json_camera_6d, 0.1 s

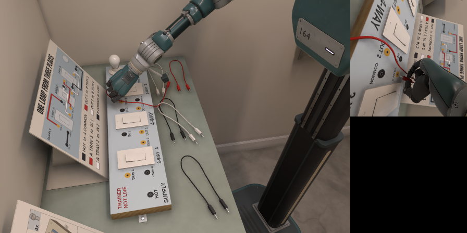R -229 -80 1077, -59 31 74, -38 71 -60, 0, tips 18 35 107, 20 55 109, 6 45 63, -10 43 56, -22 41 51. Base. Camera 787, 1 -69 -72
{"arm": {"position": [-0.229, -0.080, 1.077], "rotation": [0.707, 0.639, 0.302, -0.382, 0.705, -0.597], "gripper": 0.000, "thumb": [0.018, 0.035, 0.107], "index": [0.020, 0.055, 0.109], "middle": [0.006, 0.045, 0.063], "ring": [-0.010, 0.043, 0.056], "little": [-0.022, 0.041, 0.051]}, "base": [0.000, 0.000, 0.000]}

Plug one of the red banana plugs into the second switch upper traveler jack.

{"arm": {"position": [-0.229, -0.079, 1.077], "rotation": [0.707, 0.639, 0.302, -0.382, 0.705, -0.598], "gripper": 0.000, "thumb": [0.018, 0.041, 0.104], "index": [0.020, 0.048, 0.105], "middle": [0.006, 0.045, 0.063], "ring": [-0.010, 0.043, 0.056], "little": [-0.021, 0.041, 0.051]}, "base": [0.000, 0.000, 0.000]}
